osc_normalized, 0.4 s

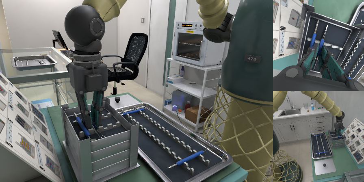R 887 -171 130, -1 0 -100, -98 21 1, 12. Camera 1109 224 375, -66 -67 -35, -72 69 3

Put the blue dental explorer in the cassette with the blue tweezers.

[-0.325, 0.147, 0.174, 0.006, 0.000, 0.404, 0.78]
